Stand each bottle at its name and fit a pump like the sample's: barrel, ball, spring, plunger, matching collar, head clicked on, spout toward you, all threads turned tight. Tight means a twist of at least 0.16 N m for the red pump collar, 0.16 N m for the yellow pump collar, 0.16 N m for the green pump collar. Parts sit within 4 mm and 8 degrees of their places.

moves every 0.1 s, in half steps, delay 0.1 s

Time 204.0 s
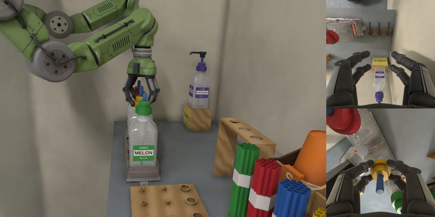C515 R483550455500600499594500467028t519477646i518522646m482521646r482479646e430514406 L476523530521598503485500599048t518532646i518468646m482468646r482532647e401490493

R497498499500500500500i500501500m500501500r500499500
R497500499502498499500t500499500i500501500m500502500r500498500
R497500499502498499500t500499500i500501500m500503500r500498500
R499496498500494500500t500497500i500502500m500504500r500496500
R499478498500490500500t499493500i500507500m500507500r500491500
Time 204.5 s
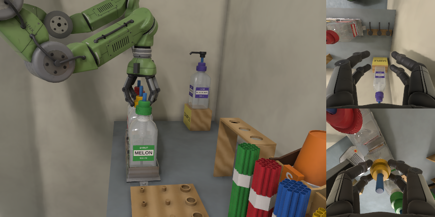C515 R483550455500600500596500471035t519474646i518525647m482524646r482476646e430514406 L477523530521598503485500599048t518532646i518468646m482468646r482532647e401490493

R499456498500482500500t499493500i500508499r500490500
R501432497500464500500t500497500i500505500r500494500
R503418496500446500500i500501500r500499500 Lt500499500m500501500r500499500
R516410497500422500500t500503500i500495500m500496500r500505500 L498500483500490500500t500498500i500503500m500504500r500496500
R532410498500400500500t500500501i500500501m500500501r500500501 L501502462499478503500t500499500i500500501m500501500r500499500
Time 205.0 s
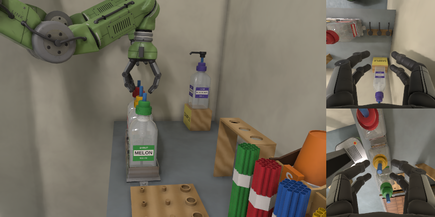C515 R485533455500600500599500512045t519469646i518530646m482529646r482469646e431498407 L476523529520598503482500598047t518531647i518468646m482469646r482531647e401491493

R545418496500388500500t500502500i500497500m500497500r500503500 L507506432499454507500t500497499i500504499m500504499r500495499
R552430492500386500500t500500501i500501500m500502500r500499500 L512510405496428511500t500499500i500501500m500499500r500501500
R557440490502386499500 L511516390493410512500m500499500r500501500
R558448487502384499500 L511520390490400512500
R557454484500384500500t500500499 L507526392486396509500t500501500
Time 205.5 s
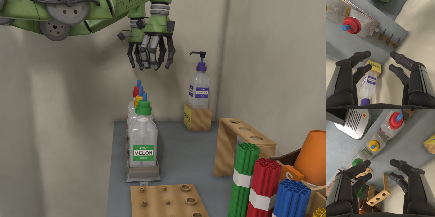C515 R499516453500600500540500592044t519470647i518530647m482530646r482470647e440478409 L479526505507599508425500566044t518529646i518470646m482470646r482530646e405493483

R557458479499384498500t500500499 L503534392486398507500
R557466475499384498500 L497538406487414504500
R554472469500384500500 L493536426490436503500
R544484458500390500500e530474488 L493526454494464501500
R532498451502394499500e517498480 L496510482
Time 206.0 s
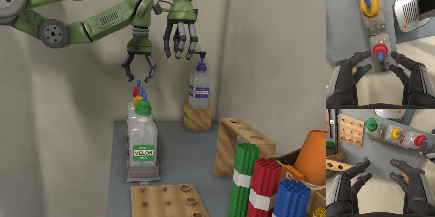C515 R514508446499600500440500580044t519470646i518530647m482530646r482470647e449465408 L479536483500600501400500504045t518530646i518470646m482470646r482530646e407500477

R508518447502394499500e498520477 L496500495497498499500
R483532451499390498500e478530473
R463544456499388498500
R453546463500386500500e456548475 Le494458501
R446550471500384500500 L498498501
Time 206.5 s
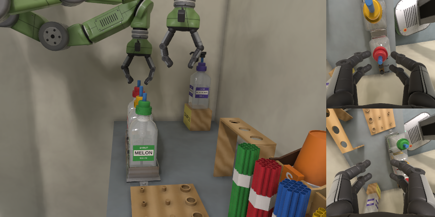C515 R510516433500600501400500491044t519470646i518530647m482530646r482470647e442473401 L478536483500600500400500503045t518530646i518470646m482470646r482530646e406500477

R439554476500382500500
R434556479500384500500e447578479 Le493462499
R428560480498386501500e445586478
R427560482498396501500e439562474
R436552487500414500500
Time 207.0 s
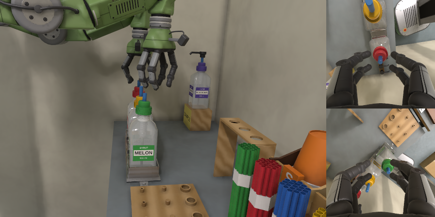C515 R493532427500600500456500410044t519470646i518530647m482530646r482470647e426489394 L479536483500600500400500503045t518530646i518470646m482470646r482530646e405496477

R459530493500448500500
R481512498
R496502500500496500500
hold
hold
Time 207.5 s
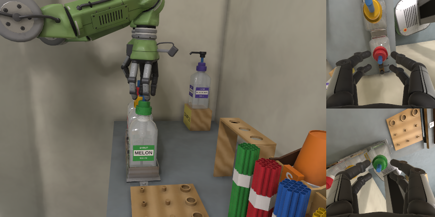C515 R488536427500600500479500402044t519470646i518530647m482530646r482470647e421491392 L479536483500600500400500503045t518530646i518470646m482470646r482530646e405496477

hold
hold
hold
L496498500
hold
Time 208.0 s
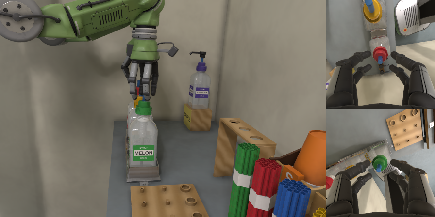C515 R488536427500600500479500402044t519470646i518530647m482530646r482470647e421491392 L478536483500600500400500503045t518530646i518470646m482470646r482530646e405496477

hold
R498508501 L498510501
R498518501 L498522501
R498528501 L498532501
R497534499 L497536499e495512498
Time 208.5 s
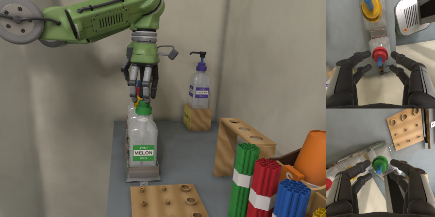C515 R488540427500600500479500402044t519470646i518530647m482530646r482470647e421493392 L478540483500600500400500503045t518530646i518470646m482470646r482530646e405499477

R497536499 L497534499
R497530499t500502500i500497500m500498500r500503500 L497530499t500498500i500502500m500502500r500498500
R497520499500500500500t500508500i500492500m500492500r500508500 L497520499t500492500i500508500m500508500r500492500
R497512499t500503500i500498500m500498500r500502500 L498510501t500497500i500502500m500501500r500498500
Rt500504499i500493498m500493498r500507498 Lt500496499i500507499m500507499r500493499
